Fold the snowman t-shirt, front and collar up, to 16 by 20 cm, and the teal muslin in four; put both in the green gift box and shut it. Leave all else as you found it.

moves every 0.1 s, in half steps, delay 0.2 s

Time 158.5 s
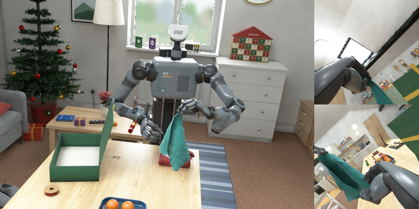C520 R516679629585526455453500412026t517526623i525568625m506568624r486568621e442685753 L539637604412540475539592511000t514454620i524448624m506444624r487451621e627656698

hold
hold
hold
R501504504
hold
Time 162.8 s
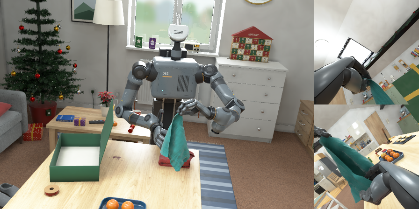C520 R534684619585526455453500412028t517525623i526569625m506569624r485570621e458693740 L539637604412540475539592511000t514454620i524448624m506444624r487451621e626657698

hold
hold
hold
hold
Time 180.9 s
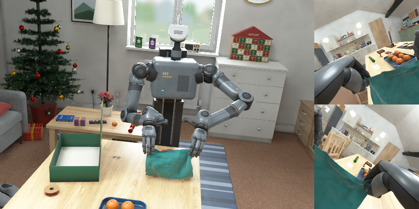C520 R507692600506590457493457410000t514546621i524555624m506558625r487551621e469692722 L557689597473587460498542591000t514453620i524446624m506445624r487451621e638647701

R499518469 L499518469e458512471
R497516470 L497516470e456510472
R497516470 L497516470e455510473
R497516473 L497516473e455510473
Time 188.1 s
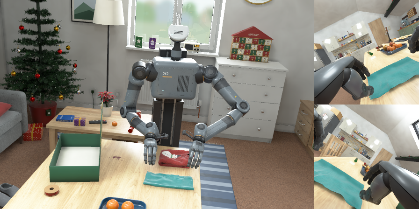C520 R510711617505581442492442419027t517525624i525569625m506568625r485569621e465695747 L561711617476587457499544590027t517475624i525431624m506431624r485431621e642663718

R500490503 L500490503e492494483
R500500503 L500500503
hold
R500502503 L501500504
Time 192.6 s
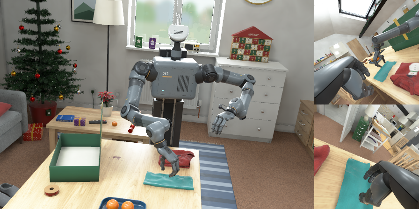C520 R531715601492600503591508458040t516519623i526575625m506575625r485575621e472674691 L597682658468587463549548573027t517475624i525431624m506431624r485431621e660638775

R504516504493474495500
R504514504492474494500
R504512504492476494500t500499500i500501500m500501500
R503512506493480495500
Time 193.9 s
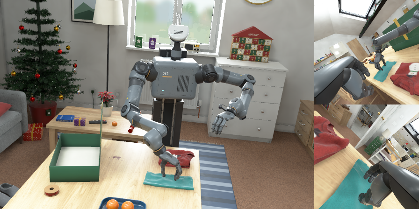C520 R533721601500599490600499493042t516518623i526576625m506576625r485576621e473673689 L597682658468587463549548573027t517475624i525431624m506431624r485431621e660638775

R501508504503500500500
R500508506
R500510506503500500500
R501510504
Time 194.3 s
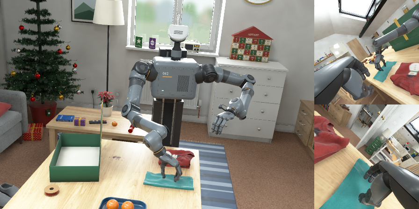C520 R533724601500600492600500493042t516518623i526576625m506576625r485576621e474672689 L597682658468587463549548573027t517475624i525431624m506431624r485431621e660638775

R501510504503500500500
R500510506504500499500
R500510506
R500508506501500499500
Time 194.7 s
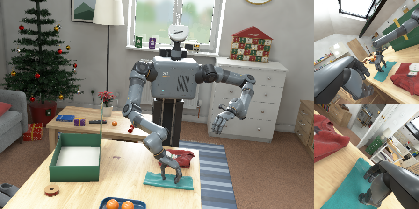C520 R533726600500600495600500493042t516518623i526576625m506576625r485576621e476671687 L597682658468587463549548573027t517475624i525431624m506431624r485431621e660638775

R500508506503500500500
R500506506
R498498507
hold
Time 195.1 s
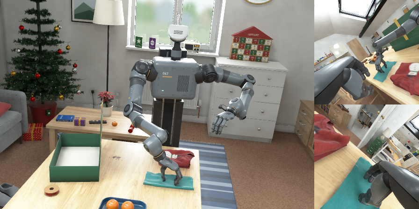C520 R534727600500600497600499493042t516517623i526576625m506576625r485576621e477670687 L597682658468587463549548573027t517475624i525431624m506431624r485431621e660638775

hold
hold
hold
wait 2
R500502506
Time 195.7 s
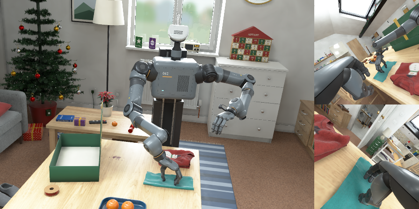C520 R533727600500600497600500493042t516517623i526576625m506576625r485576621e477670687 L597682658468587463549548573027t517475624i525431624m506431624r485431621e660638775

R498504507
R498506507
hold
R498508507
hold
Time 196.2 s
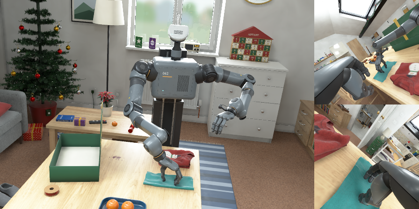C520 R534727600500600496600499493042t517517624i526576625m506576625r485576621e477670687 L597682658468587463549548573027t517475624i525431624m506431624r485431621e660638775

hold
R498506507t501500501
hold
R498508507500500500500t501501501i500499500m500499500r500499500
Rt500503500i500498500r500495500
R497508508t500507498i500496499m500498499r501494500
R497506508t501511498i500494499m500497499r501494500
R498506507t501508499i500496500
Rt501509499i500495500m500497500
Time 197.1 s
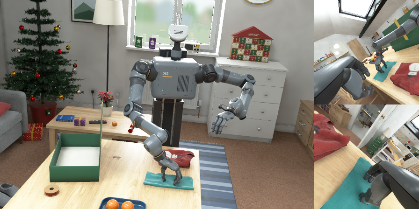C520 R534728600500600496600500493032t517524623i526572624m506574624r485570621e477670687 L597682658468587463549548573027t517475624i525431624m506431624r485431621e660638775

R498506507t500507499i500495500m500497500r500498500
Rt500509498i499493499m500495500r500497500
Rt500505499i500495499r500497500
Ri500496500m500497500r500497500
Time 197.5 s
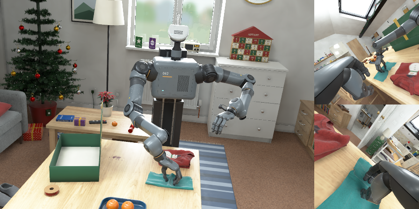C520 R534728600501600496600499493021t517532622i525567624m506570624r486567621e477670687 L598682658468587463549548573027t517475624i525431624m506431624r485431621e660638775

R497506508t500499501m500498500r500497500
Rt500497501i500499500r500497500
R495508507t500497501r500497500
Rt500497501i500501500r500499500
Rt499495502i500503501m500501501r500503500
Rt500497501i500502501r500501500
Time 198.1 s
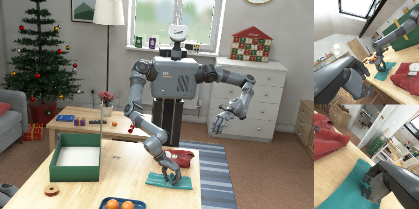C520 R534728600501600496600499493017t517532622i525565624m506567624r486563621e477670686 L598682658468587463549548573027t517475624i525431624m506431624r485431621e660638775

Rt500502500i500499500m500499500r500499500
Rt500507498i500496499m500497499r500497500
Rt500505499
R497508508t501509498i500495499m500497499
Rt501507498i500495499m500497499r500499500
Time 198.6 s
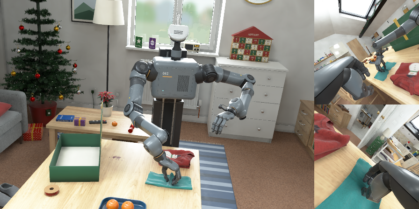C520 R534728600501600496600499493011t517536621i525563623m506565624r486562621e477670686 L597682658468587463549548573027t517475624i525431624m506431624r485431621e660638775

Rt502513495i499492498m500495499r500499500
Rr500498500
Rt502514494i499490497m500495499
R497508508i499490497
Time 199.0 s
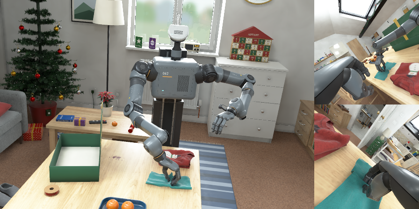C520 R534728600501600496600499493002t518542620i525560623m506561623r486560621e477670687 L597682658468587463549548573027t517475624i525431624m506431624r485431621e660638775

Rt502517493i499488496m500495498r500499500
Rt502518492i499488496m500494498r500498500
Ri499487496
Rt503519491r500498500
Ri499486495m500493498
R497508508t503520491r500498500
Ri499486495
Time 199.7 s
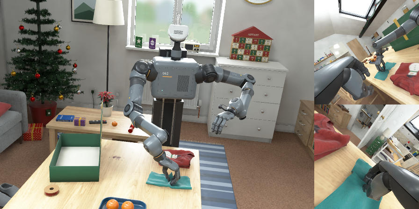C520 R534728600501600496600499493000t517543620i525559624m506559624r487556621e477670687 L597682658468587463549548573027t517475624i525431624m506431624r485431621e660638775

Ri499485494m500493497
Rt503520490r500499500
R498508507m500492497
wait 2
R498500507t503521490
R498494507
R498486507i499484494
R498478507r500499500
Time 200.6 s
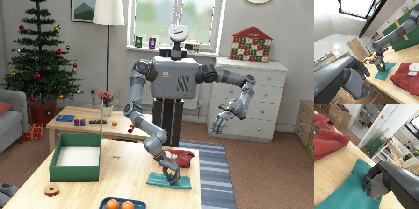C520 R534727600500600496600499493000t517543620i525559624m506558624r487555621e477670687 L597682658468587463549548573027t517475624i525431624m506431624r485431621e660638775

R498474507t503521490
R500474506m500493497
R498474504r500499500
R498472504503500500500t504520490i499484493m500493497
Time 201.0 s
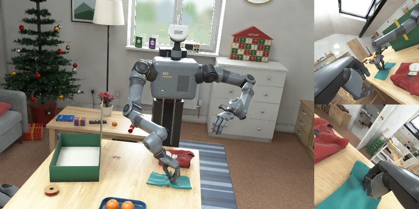C520 R534722600500600496600499493000t516545620i525558624m506557623r487554621e475670687 L597682658468587463549548573027t517475624i525431624m506431624r485431621e660638775

R498470504
R500468506
R500468506
R500468506
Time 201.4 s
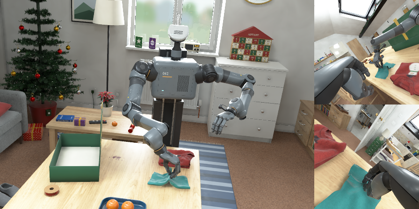C520 R533716600500600498600500493000t516545620i525558624m506557623r487554621e474669686 L597682658468587463549548573027t517475624i525431624m506431624r485431621e660638775

R500468506
R501466504
R498466504
R498466504
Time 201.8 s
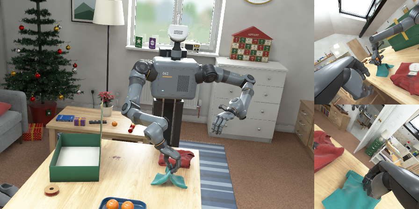C520 R534709600500600498600499493000t516545620i525558624m506557623r487554621e473668685 L597682658468587463549548573027t517475624i525431624m506431624r485431621e660638775

R501468504503500500500
R501468504
R498468504
R498468504
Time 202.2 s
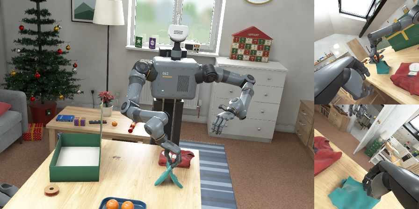C520 R534702600500600499600500493000t516545620i525558624m506557623r487554621e473666683 L597682658468587463549548573027t517475624i525431624m506431624r485431621e660638775

R500470506
R500472506
R500474503
R500476503
